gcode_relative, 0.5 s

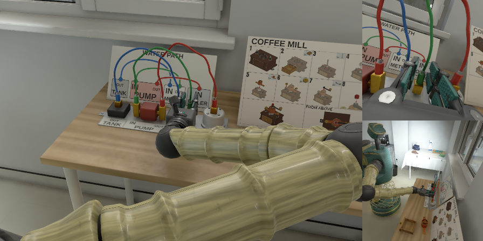R 791 -422 89, 99 -15 -3, -15 -99 0, 28. Camera -114 -459 619, 83 6 -55, 8 -100 1

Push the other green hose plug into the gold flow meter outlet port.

G91 G1 X-20.0 Y2.4 Z4.8
